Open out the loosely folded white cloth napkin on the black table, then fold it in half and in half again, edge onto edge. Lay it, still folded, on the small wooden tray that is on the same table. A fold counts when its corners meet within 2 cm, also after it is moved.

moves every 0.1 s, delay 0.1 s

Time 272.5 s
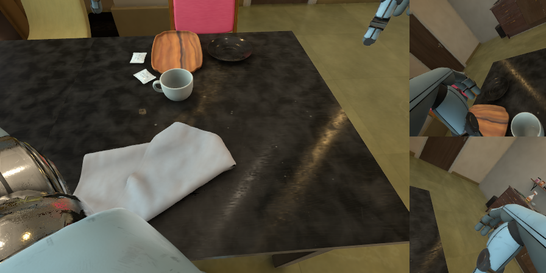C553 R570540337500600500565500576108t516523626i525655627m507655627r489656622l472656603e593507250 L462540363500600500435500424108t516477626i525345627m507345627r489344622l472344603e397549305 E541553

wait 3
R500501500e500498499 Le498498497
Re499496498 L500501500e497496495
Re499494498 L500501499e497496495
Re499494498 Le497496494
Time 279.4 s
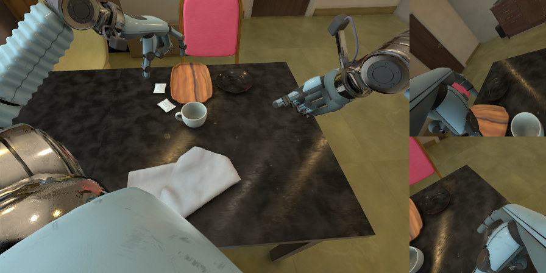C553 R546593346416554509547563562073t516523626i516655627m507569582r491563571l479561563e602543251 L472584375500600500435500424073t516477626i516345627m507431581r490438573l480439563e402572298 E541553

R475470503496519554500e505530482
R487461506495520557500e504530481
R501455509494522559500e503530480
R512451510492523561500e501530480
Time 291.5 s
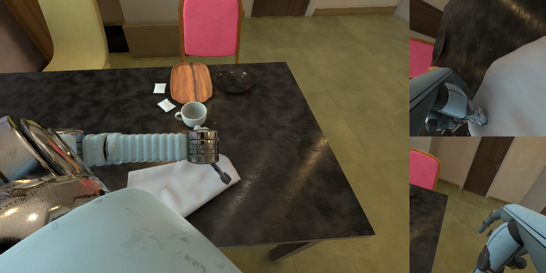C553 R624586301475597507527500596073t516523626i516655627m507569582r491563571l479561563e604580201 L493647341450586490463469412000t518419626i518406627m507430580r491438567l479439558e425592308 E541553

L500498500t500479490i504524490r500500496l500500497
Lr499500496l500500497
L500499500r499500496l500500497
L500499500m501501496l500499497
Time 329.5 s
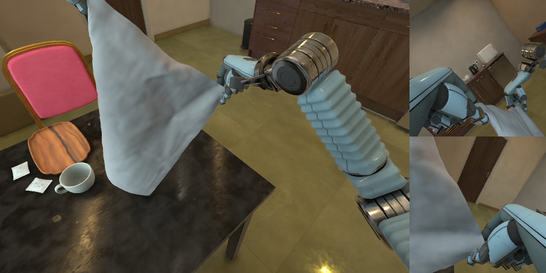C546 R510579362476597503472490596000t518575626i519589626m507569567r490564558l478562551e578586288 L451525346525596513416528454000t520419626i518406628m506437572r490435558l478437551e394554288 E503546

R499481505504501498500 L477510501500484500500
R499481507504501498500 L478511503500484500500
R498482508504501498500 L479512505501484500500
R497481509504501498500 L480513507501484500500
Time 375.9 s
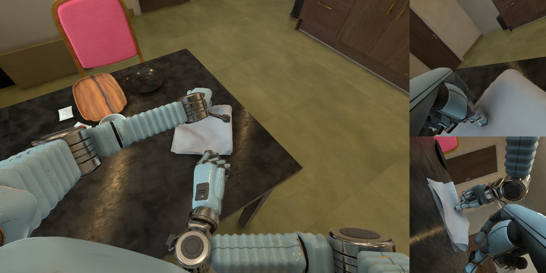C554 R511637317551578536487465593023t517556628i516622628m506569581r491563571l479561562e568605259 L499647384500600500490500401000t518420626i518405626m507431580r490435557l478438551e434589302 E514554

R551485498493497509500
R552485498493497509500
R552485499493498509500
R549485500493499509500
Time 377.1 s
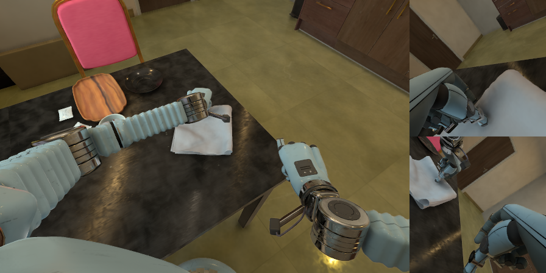C554 R553625317523595519487484598023t517556628i516622628m506569581r491563571l479561562e617560250 L499647384500600500490500401000t518420626i518405626m507431580r490435557l478438551e433589302 E514554

R517496504498501502500e494432546
R519495505497501501500e492444531
R518495505497500502500e495458514
R515495504497500502500e499473501
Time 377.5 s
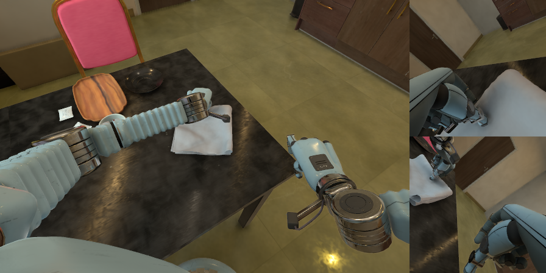C554 R560624318521596517488486598023t517556628i516622628m506569581r491563571l479561562e615540262 L499647384500600500490500401000t518420626i518405626m507431580r490435557l478438551e434589302 E514554

R514496503498500502500e503480494
R515496503498500502500e502483493
R526493507496500504500e506476481
R540489512494500507500e509468469
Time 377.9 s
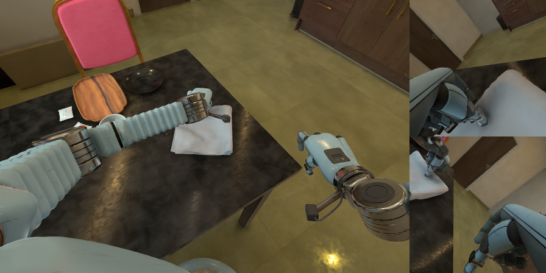C554 R567622320517598513488488599023t517556628i516622628m506569581r491563571l479561562e616529261 L499647384500600500490500401000t518420626i518405626m507431580r490435557l478438551e433589302 E514554

R548487513493500509500e507468467
R547488512493500509500e504475472
R537490510495500507500e502484481
R526492507496500504500
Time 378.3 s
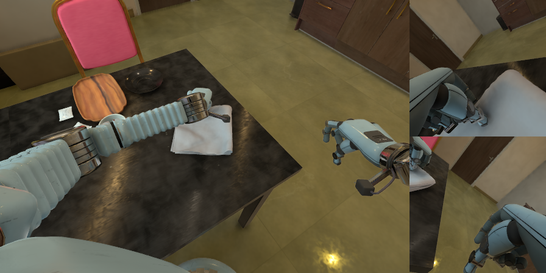C554 R585618325505600504489497599023t517556628i516622628m506569581r491563571l479561562e619517248 L499647384500600500490500401000t518420626i518405626m507431580r490435557l478438551e433589302 E514554

R515495504498500502500
hold
hold
hold
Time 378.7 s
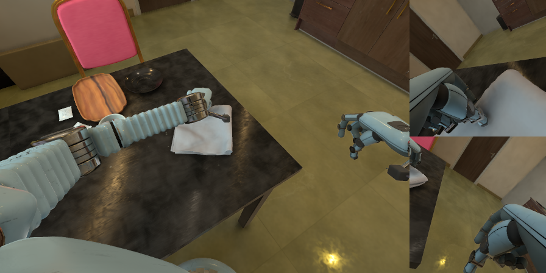C554 R593616327500600500489500599023t517556628i516622628m506569581r491563571l479561562e619514245 L499647384500600500490500401000t518420626i518405626m507431580r490435557l478438551e433589302 E514554

hold
hold
L500499500
R500499500e500500499 L500498500e498502501
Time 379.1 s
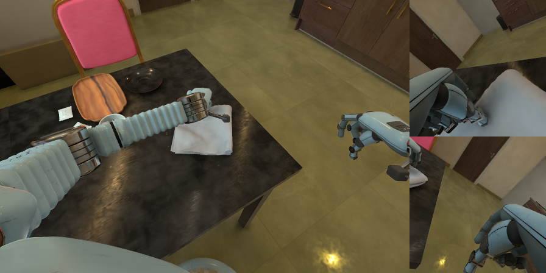C554 R592616327500600500489500599023t517556628i516622628m506569581r491563571l479561562e619514245 L499647384500600500490500401000t518420626i518405626m507431580r490435557l478438551e433589302 E514554

Re499500499 Le496506503
Re497500499 Le495509504
Re497500499 L500500500e496510504
R499500500e497500499 L500500500e497508503
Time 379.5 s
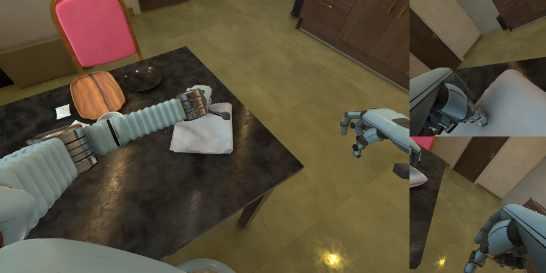C554 R592611326500600500489500599023t517556628i516622628m506569581r491563571l479561562e618510243 L499642382500600500490500401000t518420626i518405626m507431580r490435557l478438551e431588302 E514554

L500500500e498505502
hold
hold
hold
hold
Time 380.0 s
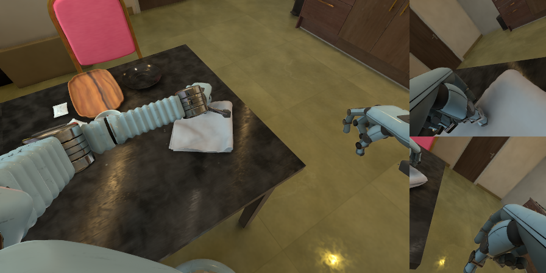C554 R592609326500600500489500599023t517556628i516622628m506569581r491563571l479561562e618508242 L498640382500600500490500401000t518420626i518405626m507431580r490435557l478438551e431587303 E514554

hold
E507495
E528477
E556454
E576437
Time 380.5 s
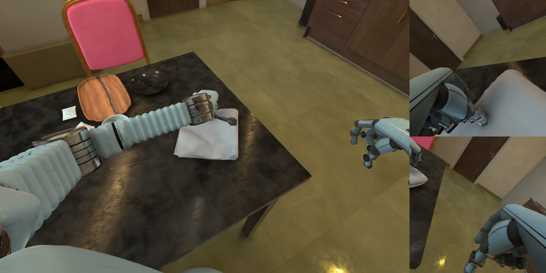C549 R601611315500600500499500600023t517556628i516622628m506569581r491563571l479561562e618510229 L514642380500600500480500402000t518420626i518405626m507431580r490435557l478438551e438589308 E520549

E576438
E555455
hold
hold
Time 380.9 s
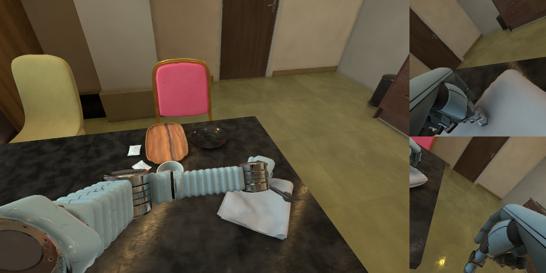C537 R620615283500600500526500597023t517556628i516622628m506569581r491563571l479561562e614514196 L553647369500600500454500411000t518420626i518405626m507431580r490435557l478438551e461593320 E535537

hold
hold
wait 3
R500501499 L500499500
R500504499e500503501 Le499502502
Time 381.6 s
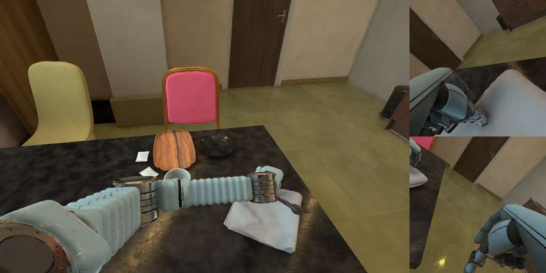C536 R621615281500600500527500596023t517556628i516622628m506569581r491563571l479561562e613515194 L555647368500600500453500412000t518420626i518405626m507431580r490435557l478438551e463594320 E536536

R500507500e500506501 L500498500e498505503
R500509501e501510500 Le498507504
R500511500e501512499 Le498508505
R499514499e502515499 Le498510506
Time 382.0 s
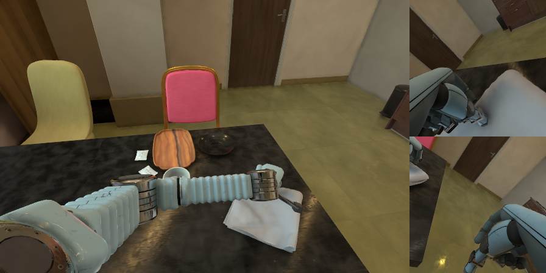C536 R620616280500600500527500596023t517556628i516622628m506569581r491563571l479561562e613515194 L555643368500600500453500412000t518420626i518405626m507431580r490435557l478438551e461593321 E536536

R500517500e502518499 Le498511507
R500518501e502520499 Le498512508
R500520500e502521499 Le499513509
R500524500500500501500e503523501 Le499514509
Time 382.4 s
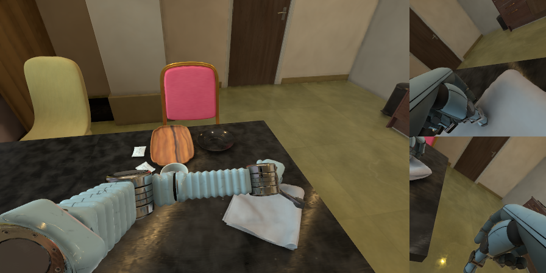C536 R619616279500600500527500596023t517556628i516622628m506569581r491563571l479561562e613515192 L554637366500600500453500412000t518420626i518405626m507431580r490435557l478438551e460591322 E536536

R500528500499500502500e504524504 Le499514509
R501529500498500501500e505524506 Le500514509
R501528500498500501500e505523507 Le500514509
R500528500498500501500e505523506 Le501514509
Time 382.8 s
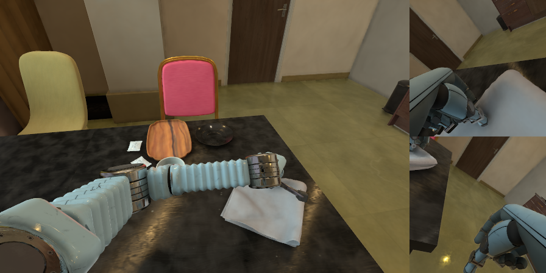C536 R617619276499600498527502596023t517556628i516622628m506569581r491563571l479561562e612516191 L552627363500600500453500412000t518420626i518405626m507431580r490435557l478438551e458588323 E536536

R500527500498500501500e504522506 Le501514509
R500525500e504520505 Le501513509
R499522500499500501500e504518504 L500500500e502511507
R499518500499500502500e503515504 Le501509506
